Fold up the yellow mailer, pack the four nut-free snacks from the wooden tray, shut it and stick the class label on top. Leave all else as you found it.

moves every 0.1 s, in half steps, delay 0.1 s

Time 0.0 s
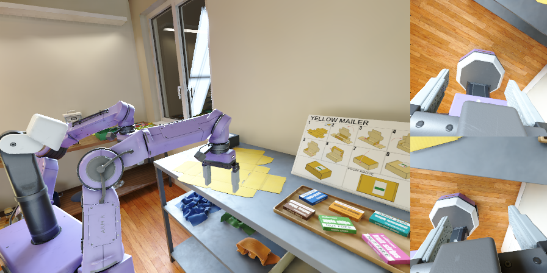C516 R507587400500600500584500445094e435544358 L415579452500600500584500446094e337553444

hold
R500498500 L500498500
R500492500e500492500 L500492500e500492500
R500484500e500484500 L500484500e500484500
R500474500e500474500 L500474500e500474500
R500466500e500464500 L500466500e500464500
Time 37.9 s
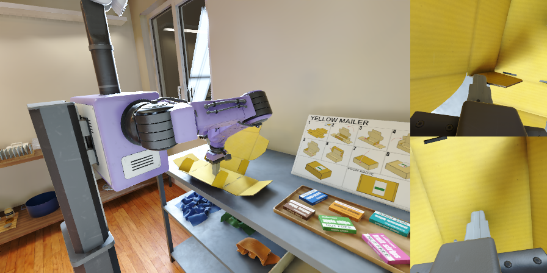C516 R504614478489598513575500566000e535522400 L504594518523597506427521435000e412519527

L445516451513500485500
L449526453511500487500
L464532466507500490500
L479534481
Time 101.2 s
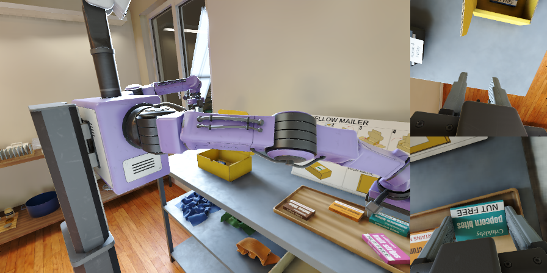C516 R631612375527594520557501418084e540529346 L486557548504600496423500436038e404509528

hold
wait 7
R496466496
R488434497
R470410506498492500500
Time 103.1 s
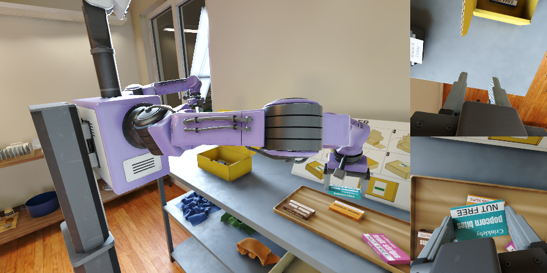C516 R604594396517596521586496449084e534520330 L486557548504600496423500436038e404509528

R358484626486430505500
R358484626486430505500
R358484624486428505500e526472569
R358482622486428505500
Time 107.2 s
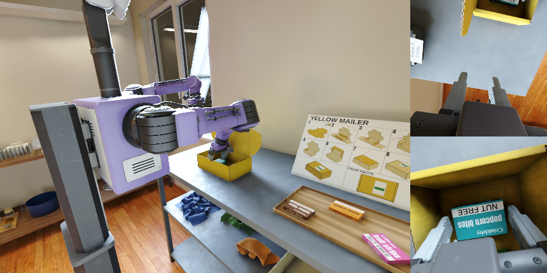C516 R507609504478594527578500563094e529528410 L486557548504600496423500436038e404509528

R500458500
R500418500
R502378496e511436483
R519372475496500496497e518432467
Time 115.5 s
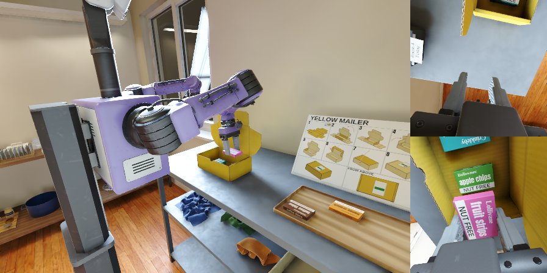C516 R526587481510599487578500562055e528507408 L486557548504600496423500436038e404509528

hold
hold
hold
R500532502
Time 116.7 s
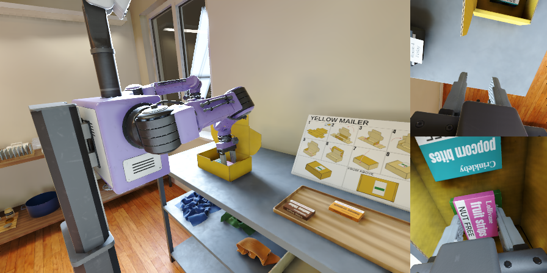C516 R524608484511599486578500563055e525520415 L486557548504600496423500436038e404509528

hold
hold
R502498500500500500509
R502494500
R500472500
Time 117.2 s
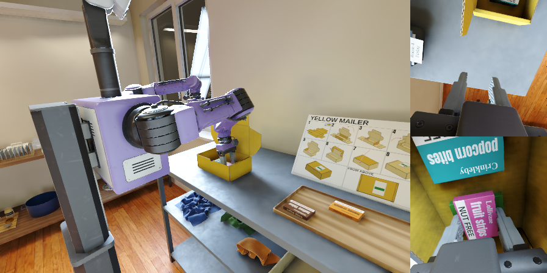C516 R524610484511599487578500563055e525520415 L486557548504600496423500436038e404509528

R500442500
R500398498e507442480
R504366494502500500497e510424467
R520356471504500504500e527422438
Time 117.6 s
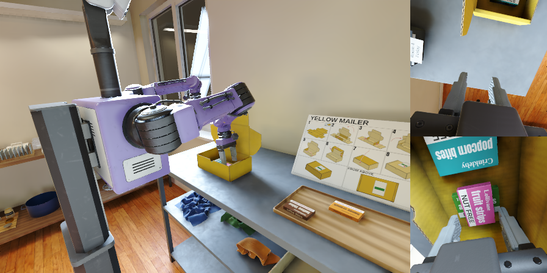C516 R524600484511599487578500563062e525516414 L486557548504600496423500436038e404509528

R541364446508500508497e543426406 L502498498
R562378419513500513500e557440375 L519494487498500498500
R575386406517500515497e556450357 L543490476494500494500
R581394410519500517500e549466357 L560488467492500492500
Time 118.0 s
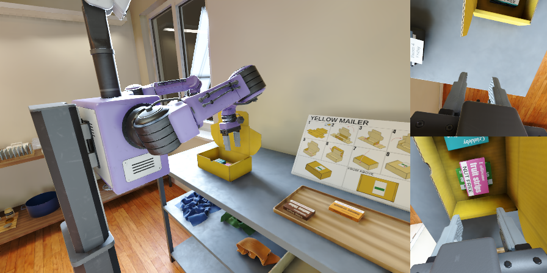C516 R530579476507599492578500563055e531504402 L487557548504600495423500436038e404509528

R582402426519500517497e535480376 L566488464490502493500
R584410467519500517500e522496421 L566488464489502491500
R589416511521500519497 L566488464489502491500
R593424551523500519500 L568488464491500490500
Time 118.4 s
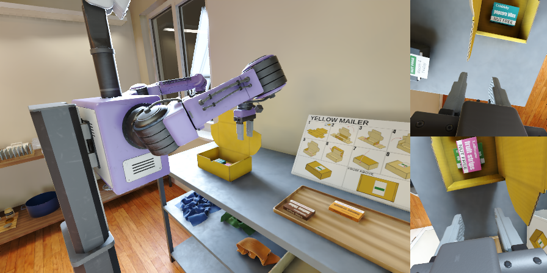C516 R543564466498600503578500563049e537500382 L497555542508599490423500437038e411509526

R592432571523500519497 L564490467492500492500
R567452559517500515500 L547492475494500494500
R538472536510500507497 L527496485
hold
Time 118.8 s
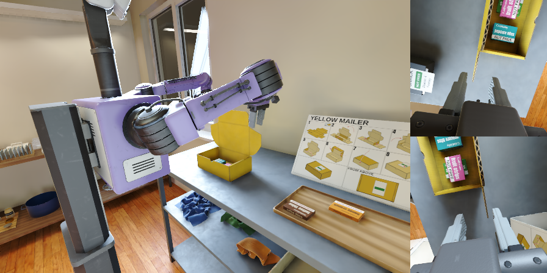C516 R555554474489599513578500563046e537502386 L506553537512598486422500437038e419509523

R500496504502500500497
hold
hold
Re502506498
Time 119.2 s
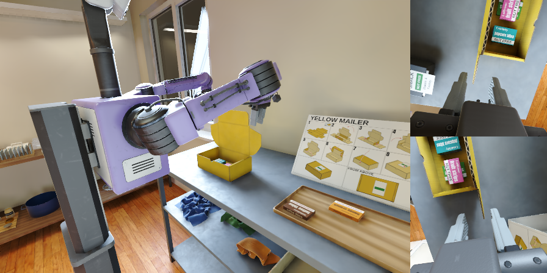C516 R556553476488598515578500563040e536502388 L507553537513598485422500437038e420509522

R502500502e506520500
Re510534499
Re512544499
R500500500e512548499
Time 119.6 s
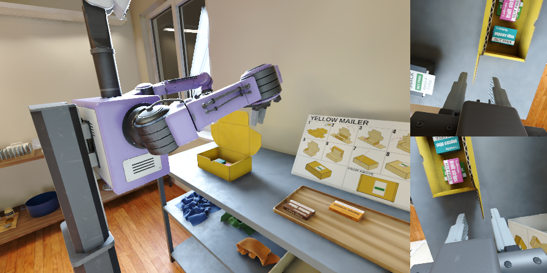C516 R556553476488598515578500563040e537504388 L507553537512598485422500437038e420509522

Re510546501
hold
hold
hold
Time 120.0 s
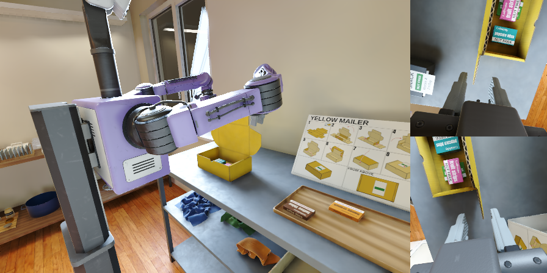C516 R556553476487598515578500563040e539511388 L507553537512598485422500437038e420509522

hold
hold
R493532512500500500489 L508530492498500500491
R487564523498498502482 L515560483498500502484
R482588529e499542524 L519584479e516540501
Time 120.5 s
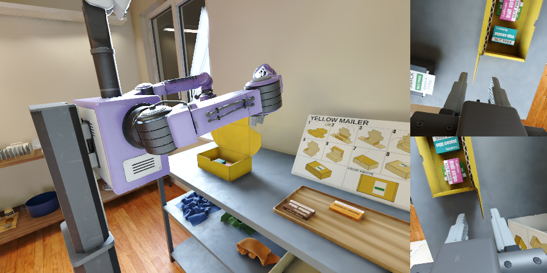C516 R556553476488598515578500563040e539512388 L507553537513598485422500437037e420509522

R485588527498500502494e499546522 L519584481500500502494
R489562517e501534510 L511562487
R494534506500500500484 L506534492500500500484
hold
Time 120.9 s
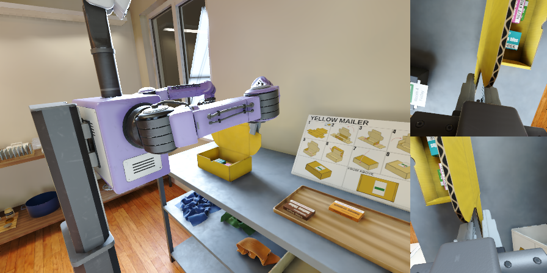C516 R554565480486598514577502563016e539518392 L510565534511598484422499437016e422515522

hold
R498506502500500500500
hold
hold
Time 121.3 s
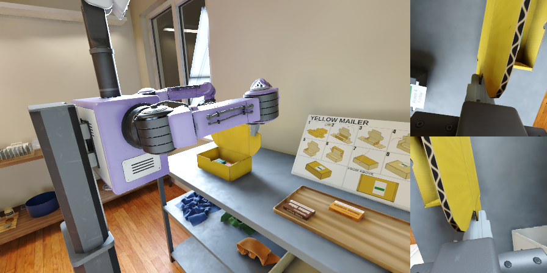C516 R554567480487598515577501563002e539519392 L510567533512598485423500437002e422515522

hold
R494506498500524500500 L498506494500474498500
R488506495502550498500 L493506488500450498500
R482506493504576498500 L489506483502424496500
R476506491504588498500e510478455 L487506479502412496500e449472517
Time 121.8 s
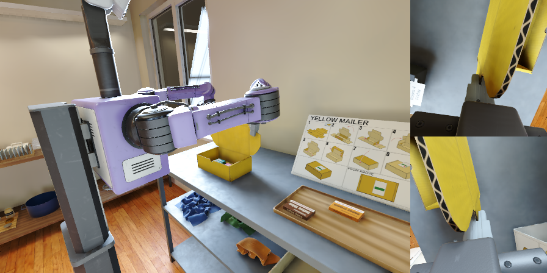C516 R554567480488598515580500559002e539518390 L510567533513598486426500433002e420514523

R476506493504594500500e506476464 L489506477500406494500e453472513
R474508495506594500500e503476472 L491506474500406494500e460470508
R474508497508594500500e499470480 L493508474500408492500e468468504
R474508499510592497500e497468486 L495508472499408490500e476466499
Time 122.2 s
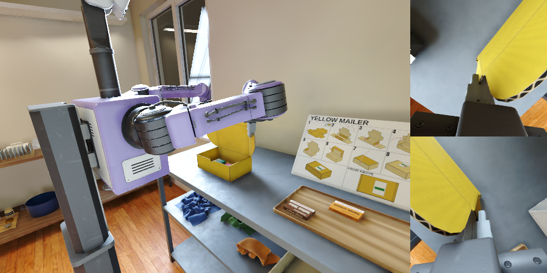C516 R550567478500598522599497512002e541514383 L507567530521598496469503405002e412510526

R474508499512592497500e494464494 L495508472499408488500
R472510501514592497500e492466500 L497508472499408486500
R472510501516590497500e490466505 L497510472499410482500
R472512501518588497500e488466509 L497510472499412480500
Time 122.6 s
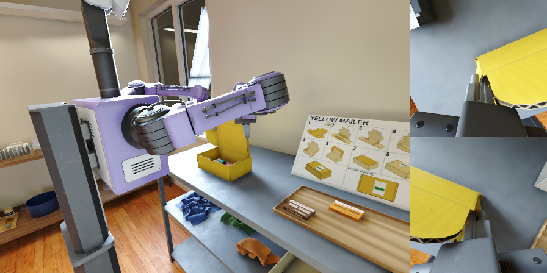C516 R546568478514596524593496463002e540509381 L506568526526596509519504402002e409504525

R470514498524584495500e488466509 L492514470501416476500
R470518494530576490500e488468507 L488518469506424470500
R465526484535556478500e494474494 L478526467516446461500
R463534474540532466500e497484486 L468534468526468455500
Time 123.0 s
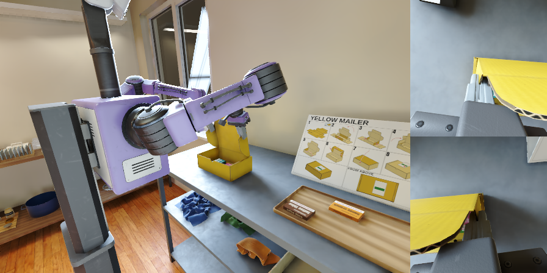C516 R541569478529592526567500425002e538503382 L505569521531592524560500420002e408498523

R460544466542512456500e501498488 L460544468535488450500
R460552464541500448500e504514502 L456552468541500448500
R464558466543498444500e507532522 L458558470545504448500
R468562468543496444500 L462564472547504447500
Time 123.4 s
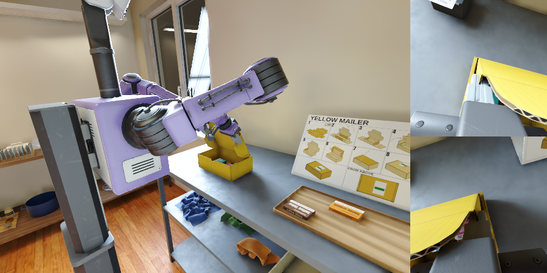C516 R535574474552575541558504418002e538502381 L500574516550575544569496428002e404496523

R472564471543498444500e505582558 L467566476545502448500
R475564477543498446500e505622556 L473566479545502448500
R479564481543498448500 L477566483543502450500
R483560485539498450500e499664520 L481562485542502454500
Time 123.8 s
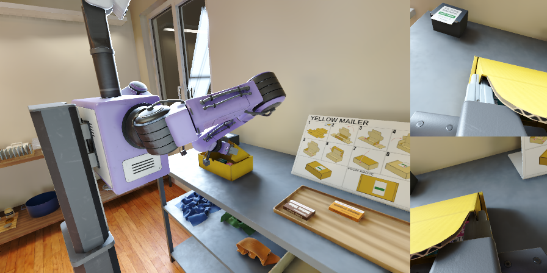C516 R530583470568548555561504421002e539513388 L495582512567547557566496425002e409509526

R487542489530500462500e495626510 L485546489530502464500
R492522492515500479500e498576496 L492524492515500481500
R500488498494500506500 L500490500492500506500
R508464504477500527500 L506466506476500529500
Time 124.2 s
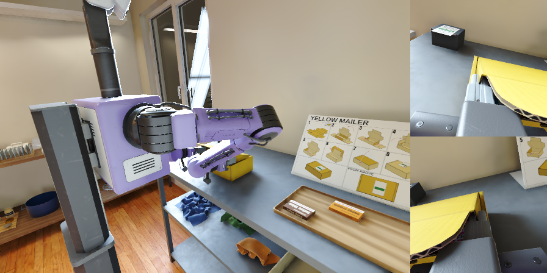C516 R528592468576518562562504422002e539533391 L493591510576517563564497423002e415526526

R513446509466500540500 L511448511466500542500
R517444511462500544500 L513446513462500548500e452376493
R519444515462500544500 L515446517462500548500
R519448515464498540520 L515450517464502544520
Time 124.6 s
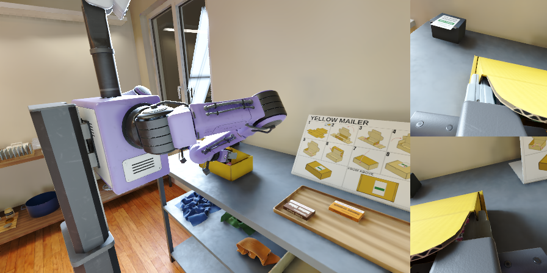C516 R529586469571540558562502422002e541520386 L494585511571538559564498424002e411510526

R513460509473496527500 L511462511474504533500
R502474500483494515500 L502472502487506521500
R479478481490494505500 L477476481497506510500
R462474458494494500500 L452474468500506508500
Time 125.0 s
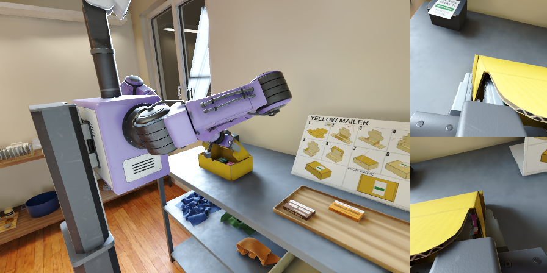C516 R531579470562560551563501422022e540509380 L496579514562560551564499423022e404498524

R470474433486492507500 L429476484495506516500
R496480418475488517505e503482400 L416478510489510529505
R528492418461478524500e503494370 L418478534488516541500
R548502429451462529507e499512364 L428470540490526547504
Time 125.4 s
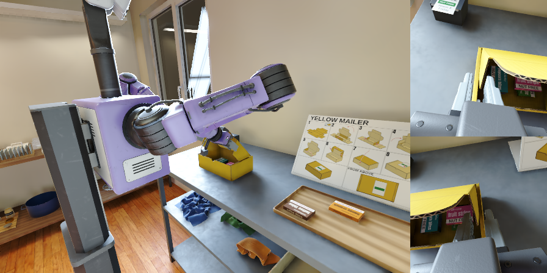C516 R527576464558564550566498425022e540505372 L489576511560564548561502421022e395494524

R558512453445440529500 L444454531499538548500
R563518473445422529507 L457438518506548546506
R560522491451410525500 L468426504516554543500
R558522503459402520508e504522496 L478424493524556539504e467470474
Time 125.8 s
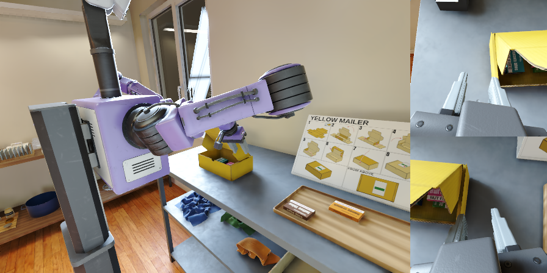C516 R534576453538583540581491442042e540507354 L477570516549579538547513413038e379489521

R553528513471396516500e509530516 L493424476532556534500e487468479
R551532521481392513509e514538529 L506426462536558528506e503464476
R546536530493390510500e514544539 L517426445541560522500e515458473
R544538534501390510507e513548549 L527426435543560518504e522452469
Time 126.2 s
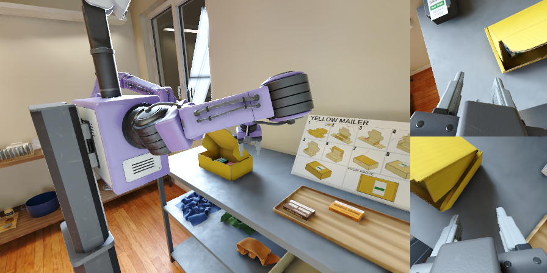C516 R543580453509594532599494492059e541511354 L474559515543583534515531406048e375485517

R538540534506396506500e511548552 L538434424543558516500e540448466
R534542532510404501505e509548554 L552448415539554514503
R530544532516412497500 L571470404535550516500
R528546531520420493505 L591488395531544516503
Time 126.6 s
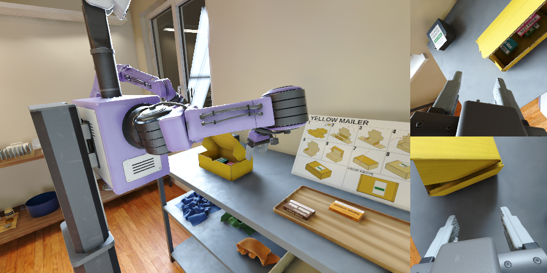C516 R550587459484594529585499553070e543518362 L479547503547579539479553418054e380477512

R526548531523428489500 L606502384527540517500e651452436
R524548529525434487505 L614510378525540517503e658468430
R522546529525436485500 L617512374523540519500e656486426
R519544527523440485500 L612514380523538517500e642500424
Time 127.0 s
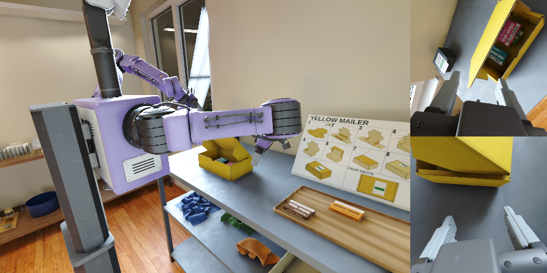C516 R554593463476592530560490580081e544525369 L492545488549577541459562433061e401468502

R513532521517456487500 L581510412517528513500
L547506447
hold
hold
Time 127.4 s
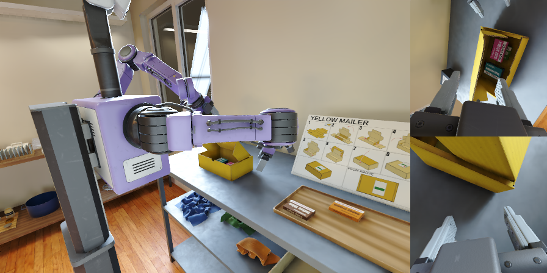C516 R557600467473590533532476592080e543531373 L509547470549577541441564451060e419468492

hold
R500500500500500500500
hold
R500502502 L502504502500500498473
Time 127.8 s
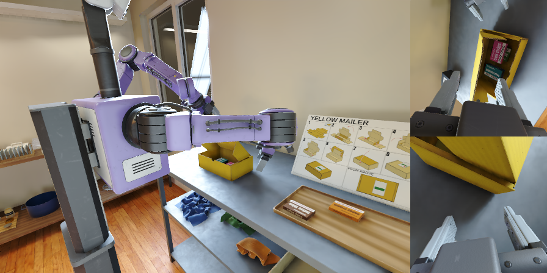C516 R557600468473591533530475592080e543531373 L509547470550577541441564451060e420468491

R493508522 L515524513502500496500
R484516543 L531546524504498494479
R477522559500498500500 L544562534
R473522564 L546566536504498498492e548536505
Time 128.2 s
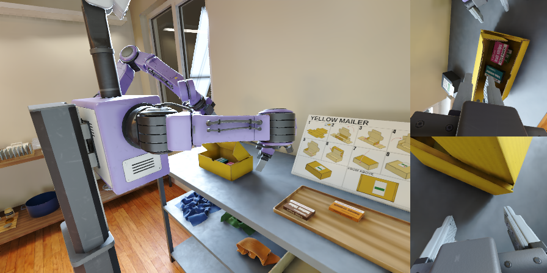C516 R556601470473590533530475592080e543531375 L511550471551576541442566452022e422469491

R469518558 L533548526502500498500
R464510546 L517528515500500498486
R465504528e495508520
R472502509 L500502500500500500500
